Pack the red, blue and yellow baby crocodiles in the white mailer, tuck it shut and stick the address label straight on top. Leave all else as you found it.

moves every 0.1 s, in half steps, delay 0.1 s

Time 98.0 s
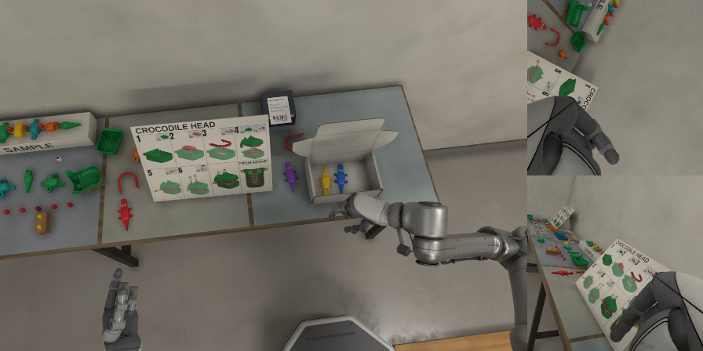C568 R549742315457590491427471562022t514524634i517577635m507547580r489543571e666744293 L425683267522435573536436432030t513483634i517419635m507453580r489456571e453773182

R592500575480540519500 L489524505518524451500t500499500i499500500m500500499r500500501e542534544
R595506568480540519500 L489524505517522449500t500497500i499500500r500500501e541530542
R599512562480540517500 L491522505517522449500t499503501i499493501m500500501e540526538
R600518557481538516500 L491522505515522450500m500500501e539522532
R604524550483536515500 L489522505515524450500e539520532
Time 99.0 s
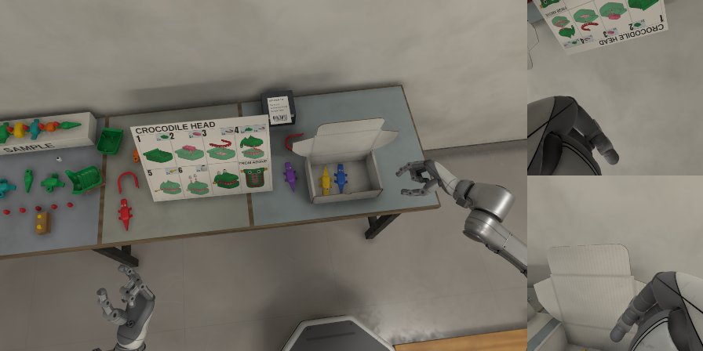C568 R599750346429571502490488599022t514524634i517577635m507547580r489543571e693751261 L417696270473418550452467419026t514479634i516420635m507453580r489456572e473787199

R599538515486530512500 L488526506514520448500
R589532508488528511500 L486526507514520448500
R567524504492522506500 L486524507514520448500
R541514502495512503500 L484526508513520446500e531508520
R518506500498506501500 L483528511513520446500e530506519
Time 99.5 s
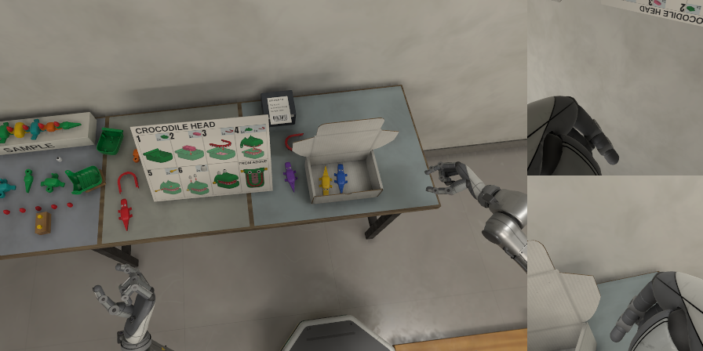C568 R622758350424564512514499599022t514524634i517577635m507547580r489543571e699754246 L412703272446431548430506429026t514479634i516420635m507453580r489456572e482790204

L483528511513520446500e528506515
L483528511514520448500
L482528509514518448500
L483530511513518446500
L483532511515518445500
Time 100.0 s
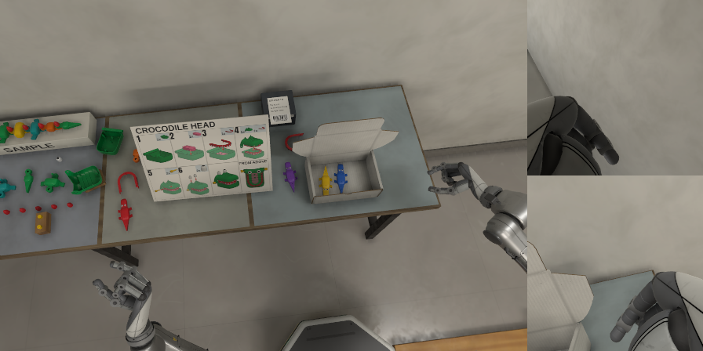C568 R623758350424564513516500599022t514524634i517577635m507547580r489543571e699754244 L406712275427456552432548445026t514479634i516420635m507453580r489456572e489791207

L481532512516516447500
R499500498 L481532512515516445500
L480534514515514445500
L480534514515512445500
L481536516515512445500
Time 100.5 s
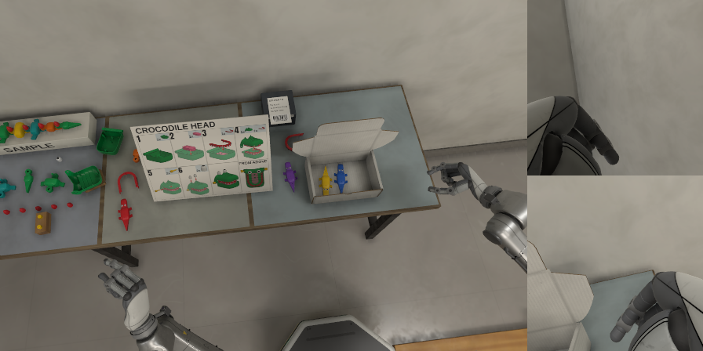C568 R623758350424564512516499599022t514524634i517577635m507547580r489543571e699754244 L401722280421486559458583463026t514479634i516420635m507453580r489456572e493792206

L481538516515512445500
L480540517515510445500
L480540517517508444500
L480542517517508444500
L480542519515506445500
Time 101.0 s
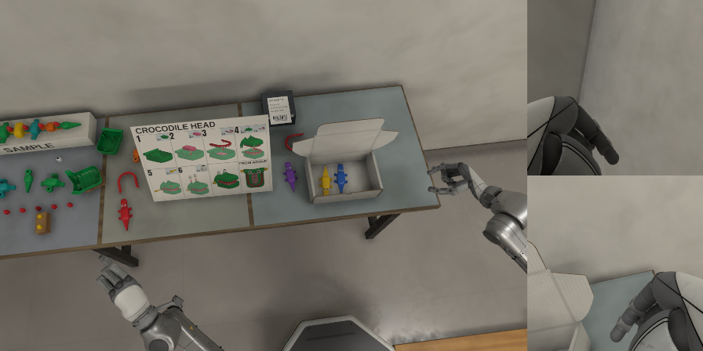C568 R623758350424564512516499599022t514524634i517577635m507547580r489543571e699754244 L396734285428516567502598479026t514479634i516420635m507453580r489456572e491792201

L479544520514504444500
L479546520514502444500e459488472
L480548522514500444500e461488481
L482548522514498444500e466490495
L482550522514496444500e472492507
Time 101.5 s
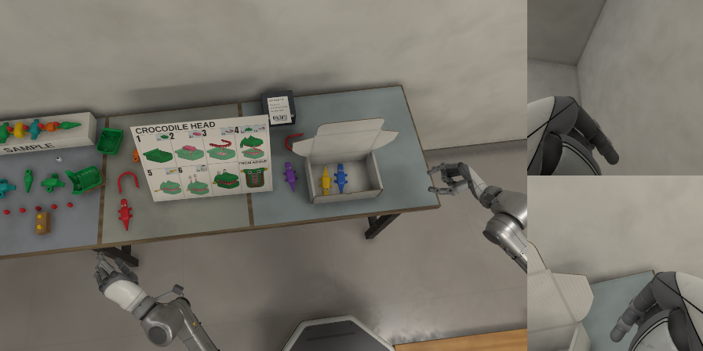C568 R623758350424564512516499599022t514524634i517577635m507547580r489543571e699754244 L391747291444539573549587492026t514479634i516420635m507453580r489456572e482789194

L482552522511494443500e479494520
L481552525511492443500e483496533
L483554524510490444500e488496542
L483556524510488444500e492498551
L483556524508484445500e496498558
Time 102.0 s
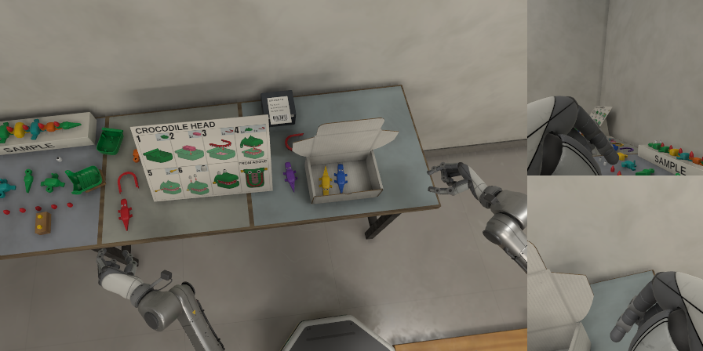C568 R623758350424564512516499599022t514524634i517577635m507547580r489543571e699754244 L387762298463554576586551505026t514479634i516420635m507453580r489456572e477788200

L484556526507482447500
L486554525504482451500
L489546519501482457500
L492536515500484464500
L496524509499490476500
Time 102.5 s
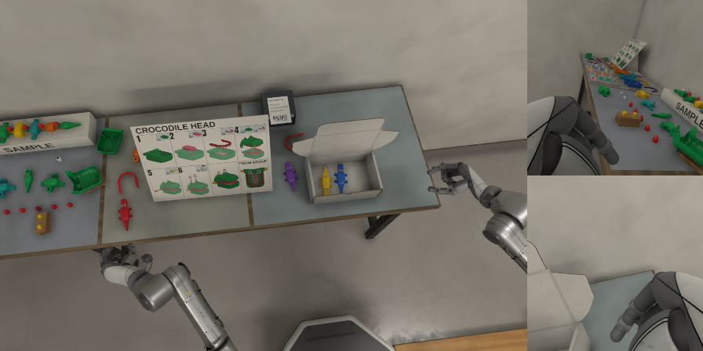C568 R623759350424564512516499599022t514524634i517577635m507547580r489543571e699754244 L384777304478562575597509522026t514479634i516420635m507453580r489456572e477787215

L496514504500494487500
L497506499499496494500
hold
hold
hold
hold
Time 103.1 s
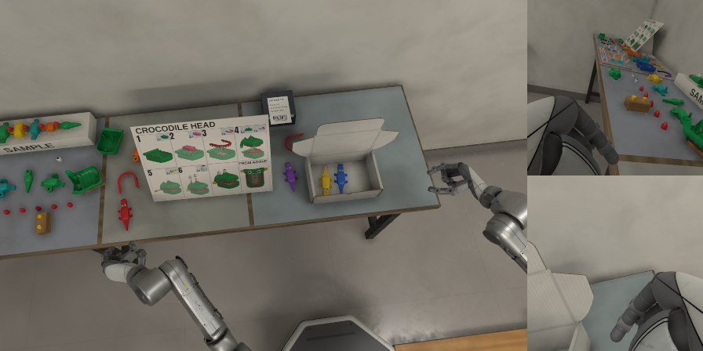C568 R623758350424564512516499599022t514524634i517577635m507547580r489543571e699754244 L384780306480564574597500526026t514479634i516420635m507453580r489456572e477786221

hold
R498498496 L498496496
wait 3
Rt500499500i500502500m500500501
Rt499492502i501510502m499501513r500499505
Rt497480502i503521502m499510534r499502528
Rt495472500i506527500m498540549r498524552
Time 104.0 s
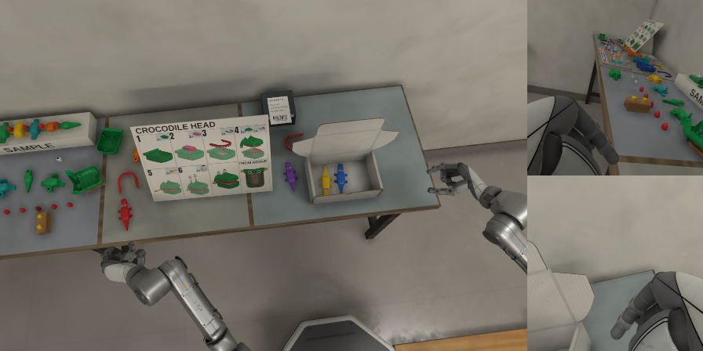C568 R623758350424564512516499599030t513519635i517584637m506547588r489542575e699754244 L383780305480564574597500526026t514479634i516420635m507453580r489456572e477786221

Rt496475498i503522498m501562540r497562552
Rt498485497i505514497m501553519r500561530
Rm501525502r502543507
Rm500509499r502519498
Rt500499500
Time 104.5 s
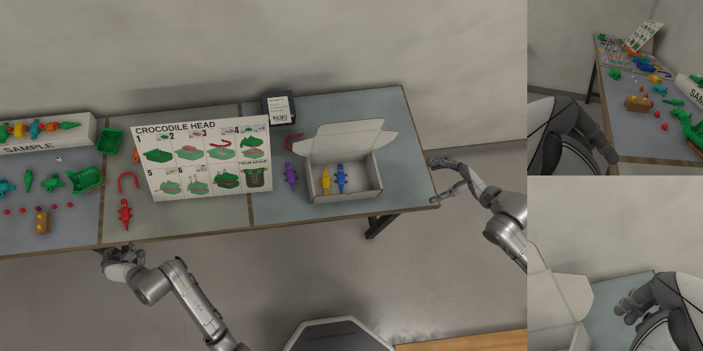C568 R623758350424564512516499599104t509491633i524612635m506609635r489607633e699754244 L383780305480564574597500526026t514479634i516420635m507453580r489456572e477786221

hold
Rt501503501i500496501m500498501r500499500
Rt501507501i500492501m500494500r500495500 L498502505
Rt502510501i500490501m500491500r500492500 L495508516
Rt502510500i500490500m500489500r500490500 L490516534
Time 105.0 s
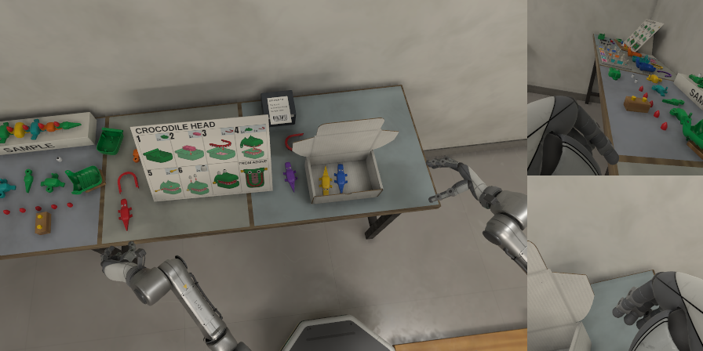C568 R623758350424564512516499599096t510495634i525606636m506608635r489609631e699754244 L383780306480564574597500526026t514479634i516420635m507453580r489456572e477786221

Rt502509500i500490500m500489500r500490500 L485524550e488486533
Rt502509500i500490500m500489500r500489500 L480530562e485482541
Rt502510500i500489500m500489500r500489500 L478532567501502502500e485480550
Rt502510500i500489500m501489500r500489500 L479532569
Rt502509500i500489500m501489500r500490500 L479532569
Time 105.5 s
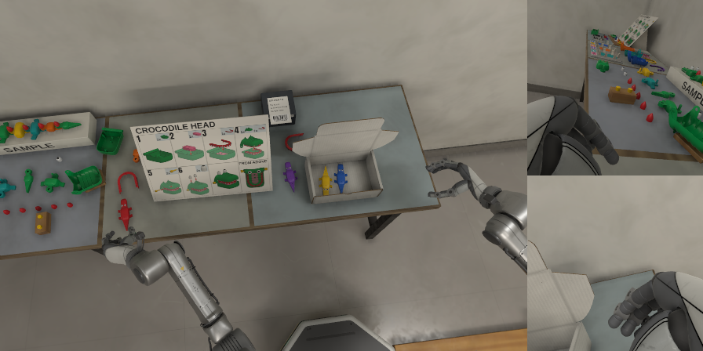C568 R622759350424564512516499599063t512511634i525589636m506590635r489592631e699754244 L378788321481564574597500525026t514479634i516420635m507453580r489456572e474782231

Rt502509500i500490500m500489500r500490500 L480532562
Rt501509500i500489500m500489500r500489500 L484532553
Rt502509500i500494500m500490500r500489500 L489530541
Rt502510500i500494500m500495500r500495500 L491528531500500500500
Rt500500499m500499500r500495500 L493522522
